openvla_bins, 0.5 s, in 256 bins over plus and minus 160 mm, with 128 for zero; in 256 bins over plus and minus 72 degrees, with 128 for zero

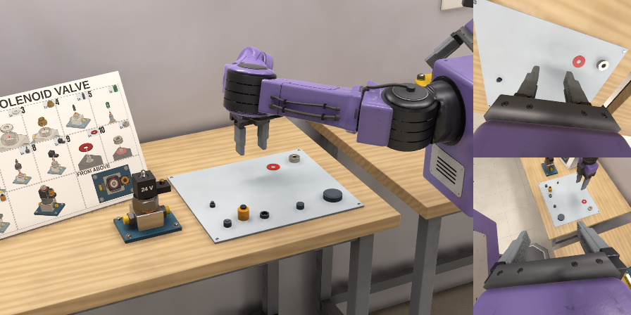R 431 -179 1652, -73 63 28, -19 -57 80, 94. L 35 -28 1899, -2 86 51, 88 -23 41, 50. Base. Camera 1782, -2 -89 -46

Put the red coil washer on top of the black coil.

128 128 128 128 128 128 255 157 137 163 125 128 126 135 128 128 128
